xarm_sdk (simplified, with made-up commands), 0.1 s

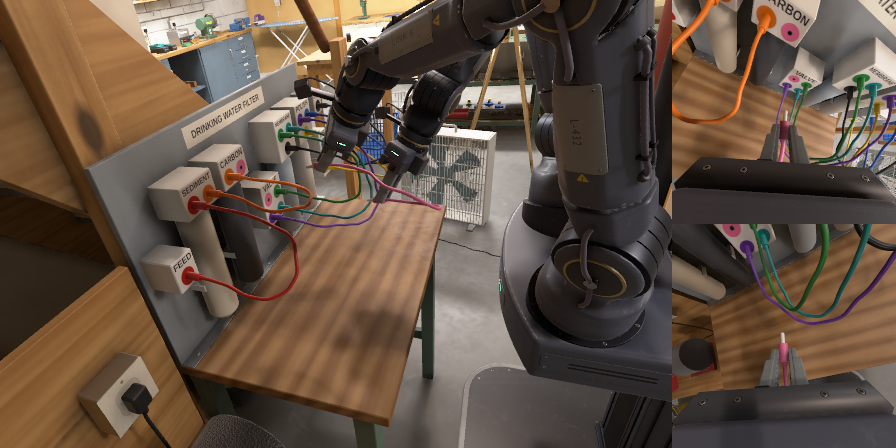R 417 -14 209, 46 17 -87, -20 -94 -29, 12. L 512 54 312, 56 -20 -80, 17 -92 35, 12. Base. Camera 211 716 613, 35 -78 -52, -94 -33 -12
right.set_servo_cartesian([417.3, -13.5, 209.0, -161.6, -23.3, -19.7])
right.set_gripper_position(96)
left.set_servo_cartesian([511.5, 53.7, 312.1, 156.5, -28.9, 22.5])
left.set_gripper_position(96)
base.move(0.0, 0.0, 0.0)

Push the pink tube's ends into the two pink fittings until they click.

right.set_servo_cartesian([453.4, 24.6, 220.0, -159.5, -25.4, -13.1])
right.set_gripper_position(0)
left.set_servo_cartesian([543.6, 52.1, 328.0, 153.8, -30.0, 16.3])
left.set_gripper_position(0)
